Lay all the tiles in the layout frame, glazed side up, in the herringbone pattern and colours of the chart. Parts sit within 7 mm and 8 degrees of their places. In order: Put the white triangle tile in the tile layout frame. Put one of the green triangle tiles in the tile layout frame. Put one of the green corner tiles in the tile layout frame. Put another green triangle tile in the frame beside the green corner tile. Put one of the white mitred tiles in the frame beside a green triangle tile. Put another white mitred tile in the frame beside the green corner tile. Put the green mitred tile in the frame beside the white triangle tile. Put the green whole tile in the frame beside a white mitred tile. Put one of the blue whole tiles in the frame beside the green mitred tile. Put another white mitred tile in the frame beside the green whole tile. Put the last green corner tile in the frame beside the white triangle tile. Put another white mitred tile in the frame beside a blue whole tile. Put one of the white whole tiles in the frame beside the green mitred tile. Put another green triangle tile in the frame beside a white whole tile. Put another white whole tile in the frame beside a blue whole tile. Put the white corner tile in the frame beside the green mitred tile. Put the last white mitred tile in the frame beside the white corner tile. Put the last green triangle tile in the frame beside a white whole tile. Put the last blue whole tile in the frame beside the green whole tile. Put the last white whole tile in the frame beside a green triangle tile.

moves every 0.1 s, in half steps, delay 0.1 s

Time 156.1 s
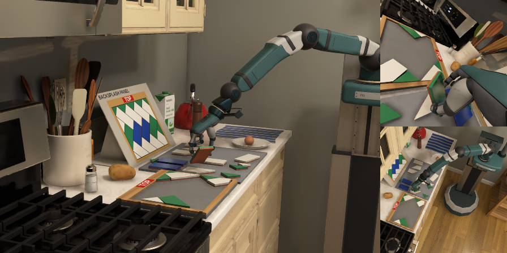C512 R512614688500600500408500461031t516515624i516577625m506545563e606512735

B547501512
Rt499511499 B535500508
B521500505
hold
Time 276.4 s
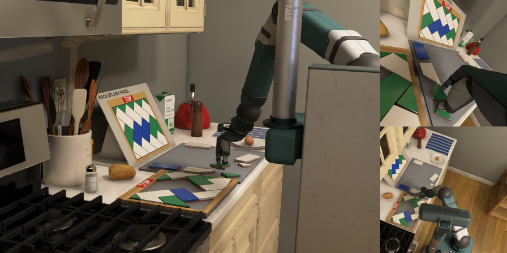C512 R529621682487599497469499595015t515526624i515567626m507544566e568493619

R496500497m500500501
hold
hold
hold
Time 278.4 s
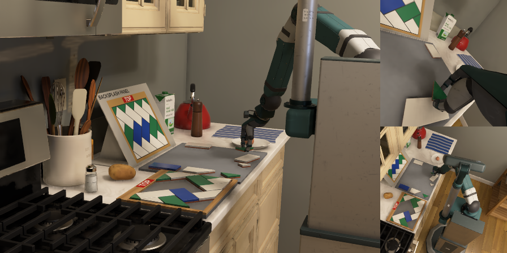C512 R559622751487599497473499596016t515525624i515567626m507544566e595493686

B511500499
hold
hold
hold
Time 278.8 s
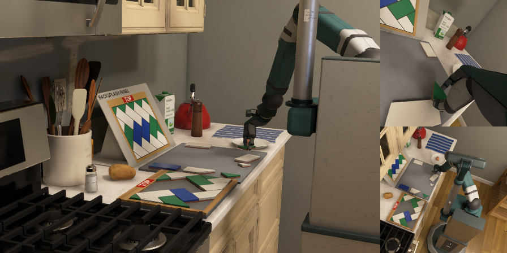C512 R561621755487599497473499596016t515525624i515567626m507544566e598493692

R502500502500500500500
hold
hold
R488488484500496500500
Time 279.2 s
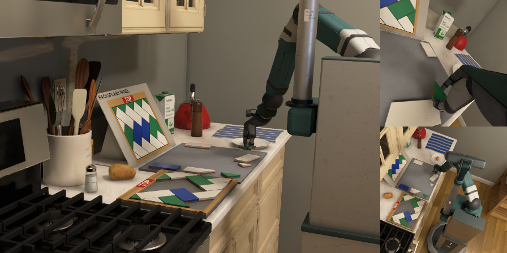C512 R561621756487599497473499596016t515525624i515567626m507544566e598493692

R475480466500490498500
R453482436503482496500
R435492411503474496500
R423500395501470494500
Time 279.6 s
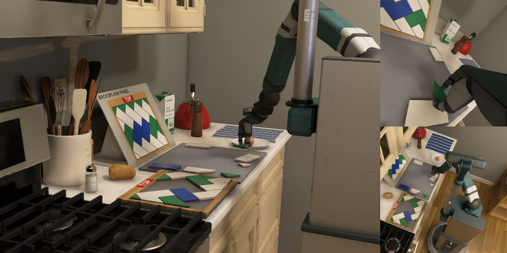C512 R554618746489599497464498593016t515525624i515567626m507544566e595489688

R416500390501466496500t501506499i500494498
R414500386503466496500t501508499i501493498m500501499
R412500384503464496500t501509498i501492498m500501498
R412500384503464496500t501510498i501491498
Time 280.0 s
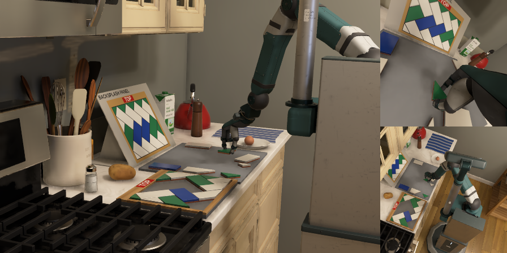C512 R538619724493600497442498582015t515525624i515567625m507544566e585486679

R410500383503462496500t501511498i501490498m500500498
R412500384503462496500i502489498
R412500384503464496500i502489497
R413500382503464496500m500501499
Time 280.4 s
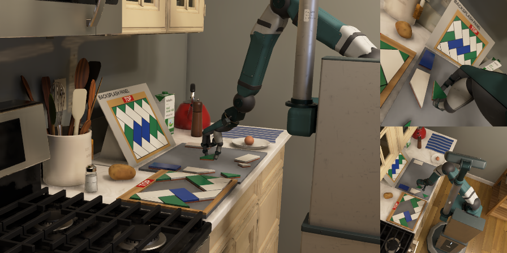C512 R520618700497600499422499563015t516526625i515566626m507544564e574485667

R413500382505464497500
R413500382504464499500
R415500382504464499500
R415502380504464499500
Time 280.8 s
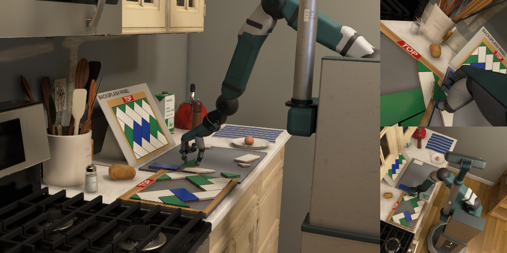C512 R502619677500600501409499540015t516525625i515566625m507545563e565486654

R415504380504466499500
R415506382504468499500
R416508384504468499500
R420510387504470499500
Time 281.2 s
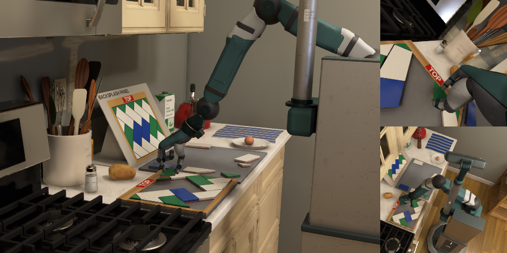C512 R485620653501600505401500516015t516525625i515566625m507545563e558490641

R427510394504474501500
R442508416504480501500
R467504451502488500500
R487502480
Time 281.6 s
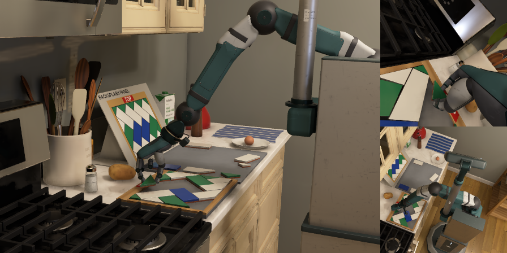C512 R471622635501600508400501499015t516525625i515566625m507545563e552497630

Rt500508498i501493498
R500498498t500505499i501496499m500499501
R500498498500500502500m500499502
Rm500499503
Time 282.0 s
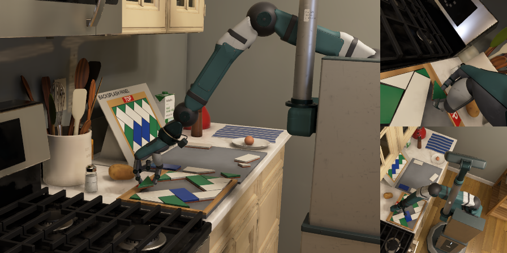C512 R470622634500600508400500498016t515525625i515567625m507545563e552498629

hold
hold
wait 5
R496502497
R493506495
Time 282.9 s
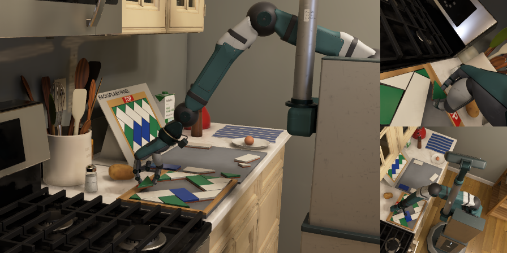C512 R470622633499600508400500498016t515525625i516567625m507544566e552498629

R492508497
R496506497
R500504500
hold
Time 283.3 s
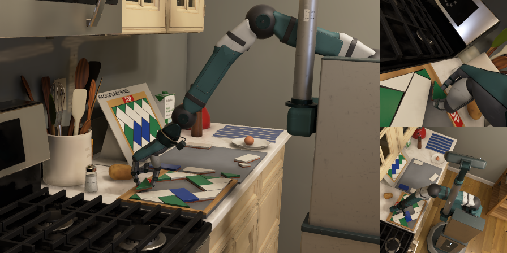C512 R469623633500600508400500498016t515525625i516567625m507544566e551500629

hold
hold
R500492500
R502486500
R503484505
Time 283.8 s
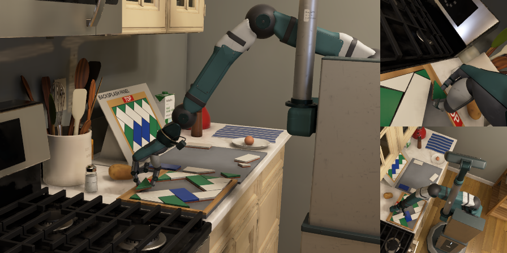C512 R469622633499600508400500498016t515525625i516567625m507544566e551500629

R508486513502500498500
R516488539506500499500
R523488562508500499500
R523494560508500499500
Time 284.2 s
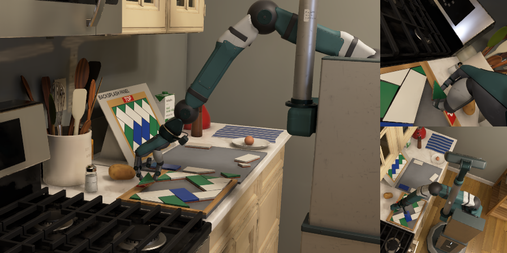C512 R471620638500599511400500498016t515525625i516567625m507544566e552497631

R517500545
R511502524
R503500509502500500500
R500500502500500500500
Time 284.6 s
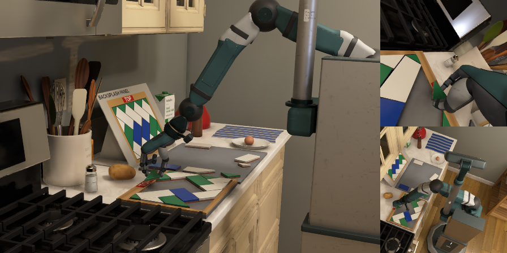C512 R474619646500599514400500498016t515525625i516567625m507544566e554495635

hold
B499500500
B491500502
B477500506
B467500509
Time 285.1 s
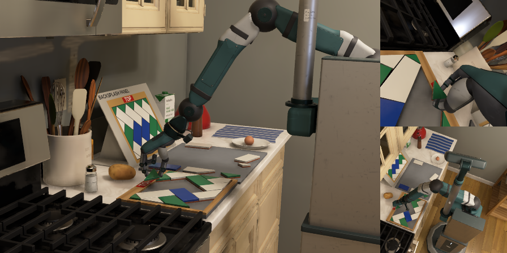C512 R474620646500599513400500498016t515525625i516567625m507544566e553495634

B468500509
B480500506
hold
hold
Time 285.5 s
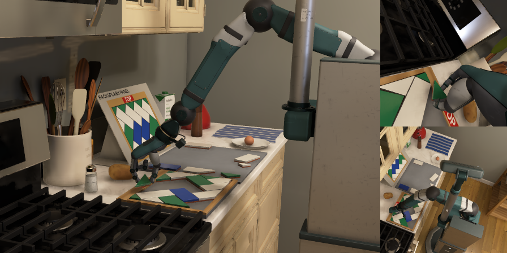C512 R468620630500599514400501496015t515525625i516567625m507544566e548495621

hold
hold
hold
hold
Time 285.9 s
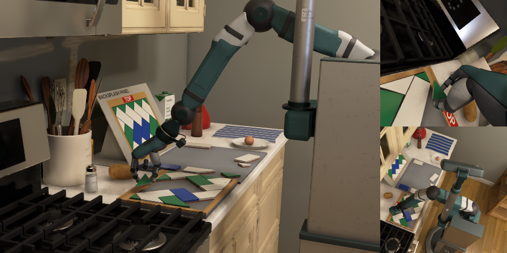C512 R468620631500599514400501496015t515525625i516567625m507544566e548495621

hold
hold
hold
hold
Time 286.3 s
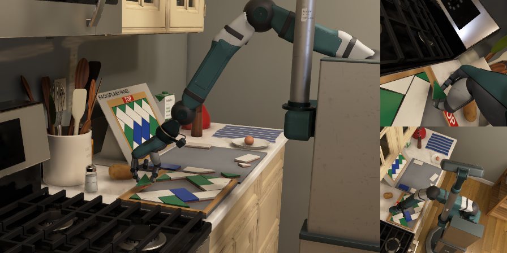C512 R469620631500599514400501496015t515525625i516567625m507544566e548495621

hold
hold
hold
hold
R501502506
